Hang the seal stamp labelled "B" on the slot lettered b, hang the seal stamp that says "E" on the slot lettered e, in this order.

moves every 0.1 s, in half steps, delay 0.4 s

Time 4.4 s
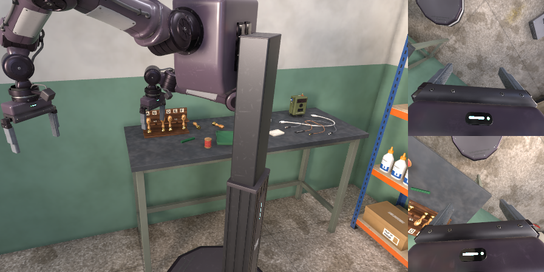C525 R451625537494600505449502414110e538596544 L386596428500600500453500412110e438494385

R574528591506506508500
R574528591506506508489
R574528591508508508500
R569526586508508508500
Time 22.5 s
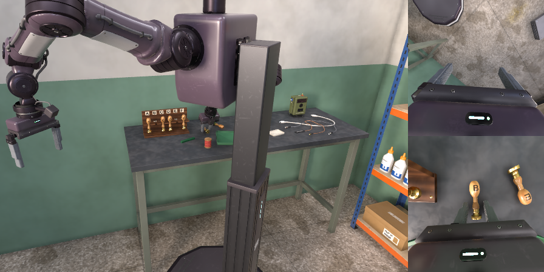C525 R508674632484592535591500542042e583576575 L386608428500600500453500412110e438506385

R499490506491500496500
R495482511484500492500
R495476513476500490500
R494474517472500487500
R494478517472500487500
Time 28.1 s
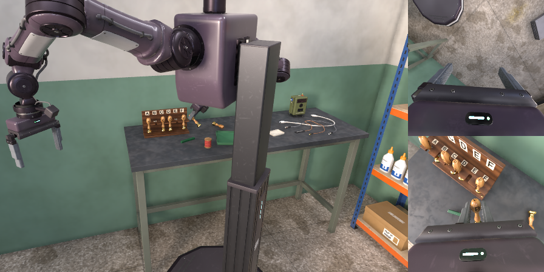C525 R483648612448578534550496587023e591572566 L386608427500600500453500412110e437506385

R416500474527540534500e396600422
R410500489529546530500e363594453
R412502504530548526500e339582477
R415500517529548524500e323564484
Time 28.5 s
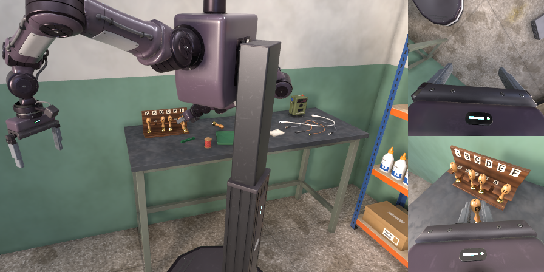C525 R470647601437557553563497577023e588583551 L386608427500600500453500412110e437506385

R431500521524540519500e337538477
R448504516520530511500
R473508508513518507500
R489506501
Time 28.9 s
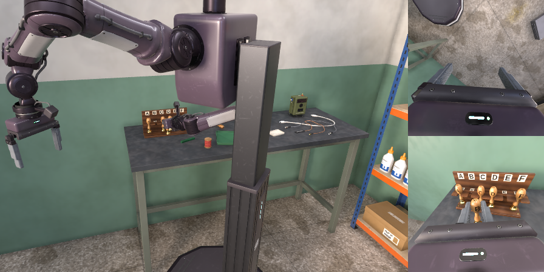C525 R449648601456526586589499546023e550606539 L386608427500600500453500412110e437506385

R500502502500502500500
hold
R501500502
hold
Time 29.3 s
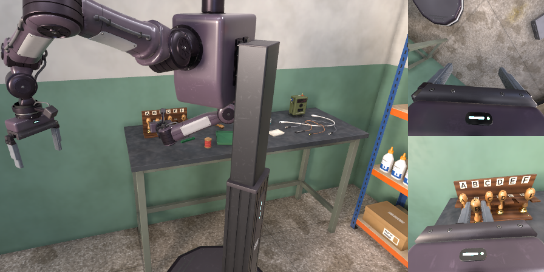C525 R441649603468514594595500532023e530608535 L385608427500600500453500412110e438506385

hold
hold
hold
hold
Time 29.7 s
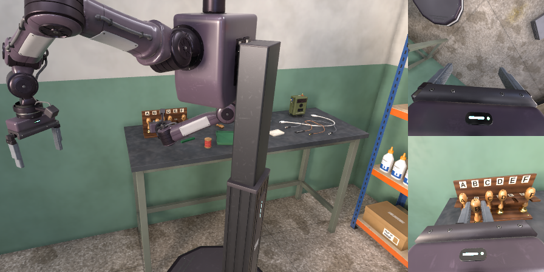C525 R441649603469514594595500531023e530608534 L386608427500600500453500412110e438506385

hold
hold
R503500503
hold
R503500503
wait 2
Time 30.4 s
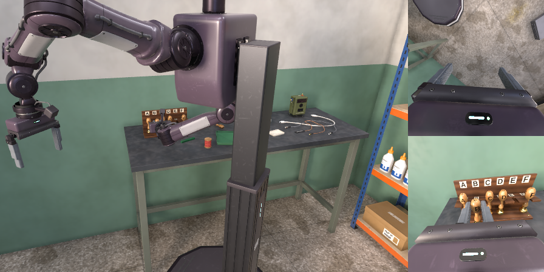C525 R441649603469515594595500531023e530608535 L386608427500600500453500412110e438506385

R500500508501500502500
R497502518
R496504522
R496504522
R496504524
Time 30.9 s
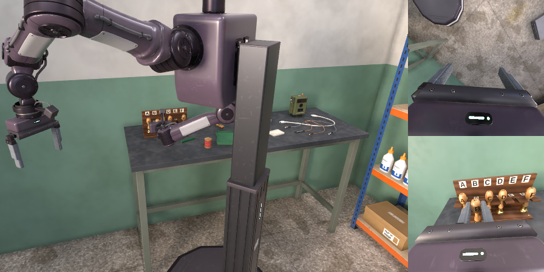C525 R442649604469515594595500531023e530608535 L386608427500600500453500412110e438506385

R496504524
R495502521
R496500517
R496498517
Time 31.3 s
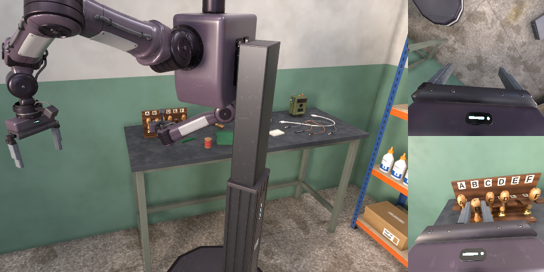C525 R440651609469514594595500531023e527608537 L386608427500600500453500412110e438506385

R497498518
R498498516
R498500514
R499500512
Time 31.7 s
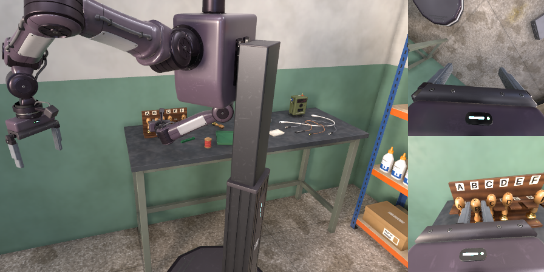C525 R439651613469514594595500531023e526607539 L386608427500600500453500412110e438506385

R500500508
R501502504
hold
hold
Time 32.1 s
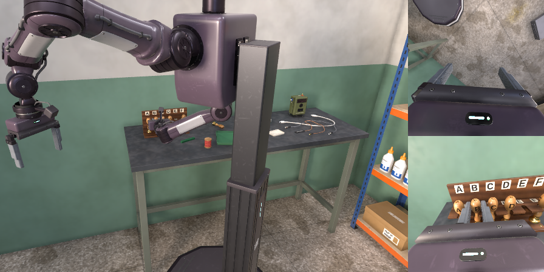C525 R438651617469514594595500531023e524607541 L386608427500600500453500412110e438506385

hold
R504500499500498500510
R504500501500498500506
R502500500
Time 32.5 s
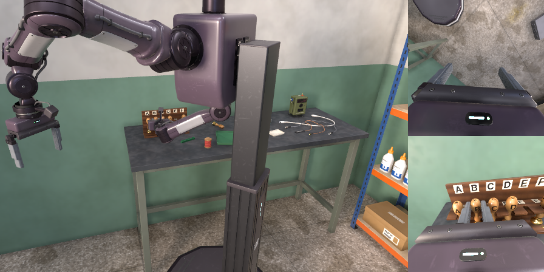C525 R437652617469514594595501531023e523607541 L386608427500600500453500412110e438506385

hold
hold
hold
R505498495
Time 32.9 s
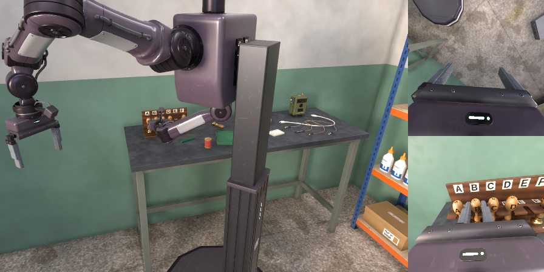C525 R437652617468514594595500532025e524607542 L386608427500600500453500412110e438506385

R508496485
R514494470
R520488455
R520486454
R515488465
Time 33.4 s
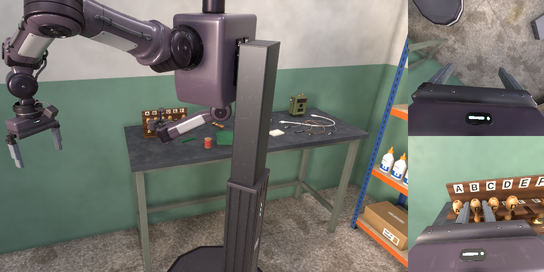C525 R438652616468514594595500532029e525607541 L386608427500600500453500412110e438506385

R509492480
hold
hold
hold
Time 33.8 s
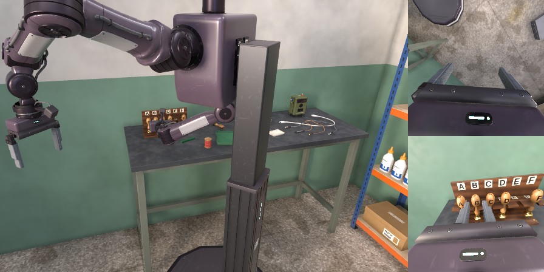C525 R441649607468514594595500532029e530608536 L386608427500600500453500412110e438506385

hold
R504498501500502502500
R508498502497502505500
R517496504491500512500
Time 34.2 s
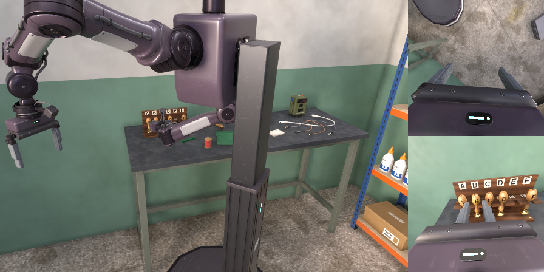C525 R441649606468514594595500532029e530608536 L386608427500600500453500412110e438506385

R529496507484500521500
R545494511476504531500
R558492515467506539500
R568490517464508544500
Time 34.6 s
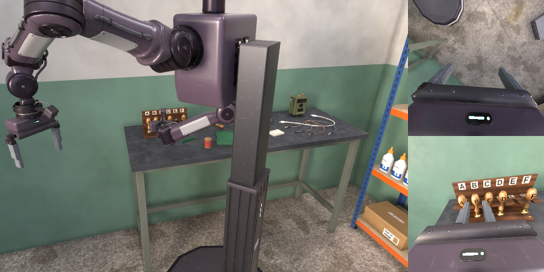C525 R442649606468515594595504531029e532608536 L386608427500600500453500412110e438506385

R572488518463510546500
R573490521461512546500
R573492523461514546504
R573494523462518544500
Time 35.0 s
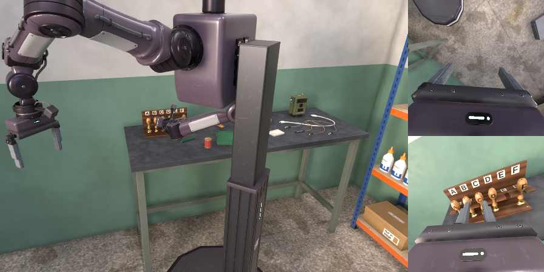C525 R452647608466525591591534524029e548606535 L386608427500600500453500412110e438506385

R573496521460520542507
R573498523460520542500e560466482
R572500525460522542510
R572502525459524541500
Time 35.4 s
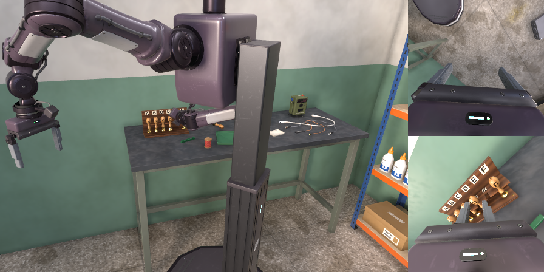C525 R468645613464539585573568501029e565600533 L386608427500600500453500412110e437506385

R572504527459526539500
R572508527460528537500
R571512529458530535505
R571512529458532535500
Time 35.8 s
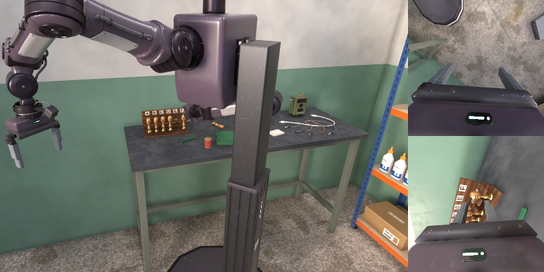C525 R484645617462552577546582467039e578592530 L386608427500600500453500412110e437506385

R571514529459532533500
R569518530459534531500
R568520532459536531500
R568522532460538529500
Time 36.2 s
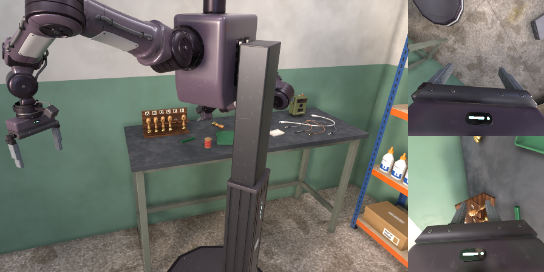C525 R500647623462564567512575435044e584586527 L386608427500600500453500412110e437506385

R568522532458538526503
R568524534459540525500
R566524533460540521500
R557526529463538517500
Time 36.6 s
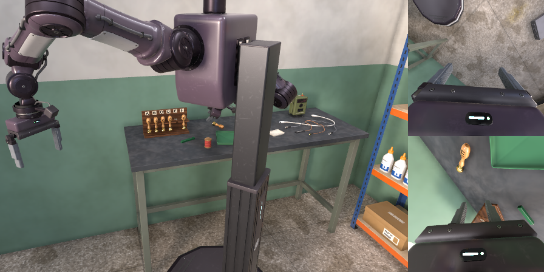C525 R515651630462574556476551417044e584587529 L386608427500600500453500412110e437506385

R545526526467534514503
R529528524475526510500
R515532520484518506500
R504530516491510504500
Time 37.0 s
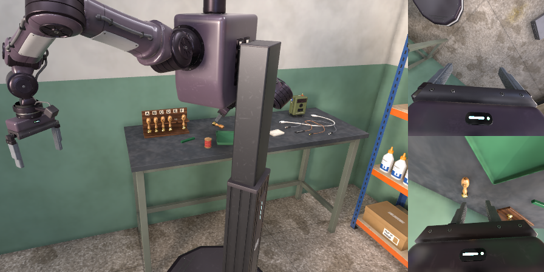C525 R530656637463582543444518419046e582590538 L386608427500600500453500412110e437506385

R495526511
R494518507
R497510503
hold
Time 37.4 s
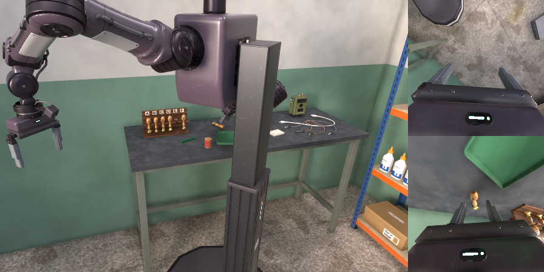C525 R535663642464586536430500429047e579592546 L386608428500600500453500412110e437506385

hold
hold
hold
hold
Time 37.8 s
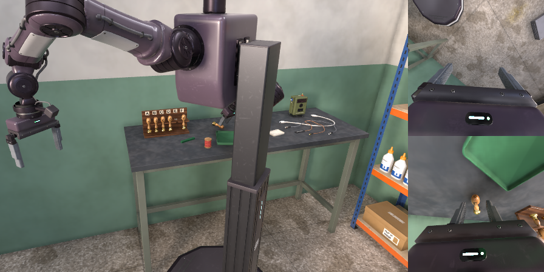C525 R534667644464586535429499429047e578593548 L386608427500600500453500412110e437506385

R500498498
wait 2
R502500499
hold
R500502500
R497510503
R494518509
R493522513
R493524513
